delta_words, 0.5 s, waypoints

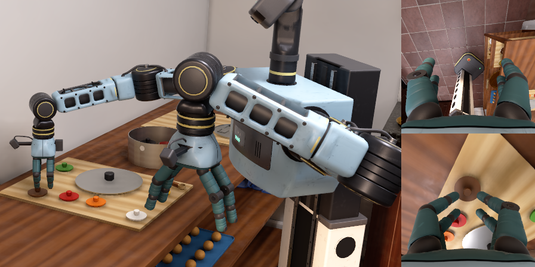R -403 704 1669, 0 100 0, -18 0 98, 29, tips 19 -23 131, 19 23 131, -19 23 131, -19 -23 131. L 11 429 936, 0 100 0, -87 0 49, 112, tips 19 66 131, 19 -66 131, -19 -66 131, -19 66 131. Base. Camera 1536, 2 30 95, 100 -6 0

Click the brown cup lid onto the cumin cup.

R down 19 tipaway 0 open 1t500500500i500500500m500499500r500500500 L right 0 tipaway 0 B500500500
